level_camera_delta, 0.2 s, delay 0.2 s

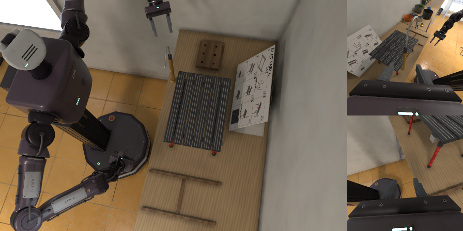R -299 1377 277, 31 71 64, 90 0 -44, 44. L -116 1073 763, 20 65 -73, -96 -1 -27, 60. Base. Camera 1541, -6 95 32, 100 6 0

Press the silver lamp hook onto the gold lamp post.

done
